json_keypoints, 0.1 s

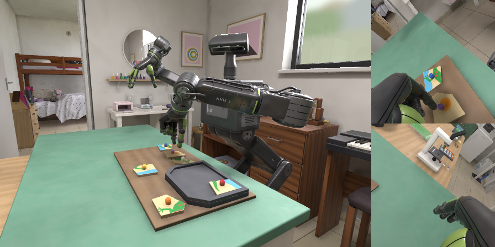R 418 -157 1053, 0 0 -100, 100 0 0, 96, tips 15 -12 123, 21 106 124, 4 106 125, -13 107 122, -28 104 102. L 433 193 869, -1 1 -100, 8 100 1, 15, tips 15 -26 124, 15 -68 125, 7 -43 74, -10 -41 66, -21 -39 59. Camera 777 807 1083, -51 -83 -20, -85 52 1
{"right": {"points": [418.5, -157.1, 1173.4, 360.4, -157.3, 1053.4, 476.4, -157.3, 1053.3], "thumb": [15.0, -12.0, 123.1], "index": [21.1, 105.6, 124.2], "middle": [4.0, 106.3, 125.3], "ring": [-12.5, 106.7, 121.6], "little": [-28.1, 104.3, 102.2]}, "left": {"points": [433.8, 191.6, 988.7, 434.4, 210.1, 868.8, 431.7, 175.1, 868.5], "thumb": [15.0, -25.7, 124.4], "index": [14.9, -68.1, 125.4], "middle": [6.5, -43.4, 74.2], "ring": [-9.6, -40.5, 65.6], "little": [-21.1, -39.1, 59.3]}}

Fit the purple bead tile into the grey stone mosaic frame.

{"right": {"points": [418.4, -157.7, 1173.3, 360.4, -157.8, 1053.3, 476.4, -157.8, 1053.3]}, "left": {"points": [431.7, 163.1, 974.6, 433.6, 181.5, 854.7, 428.2, 146.9, 854.4], "thumb": [15.1, -25.1, 124.5], "index": [14.8, -67.9, 125.3], "middle": [6.5, -43.6, 73.6], "ring": [-9.6, -40.6, 65.8], "little": [-20.8, -38.7, 58.9]}}
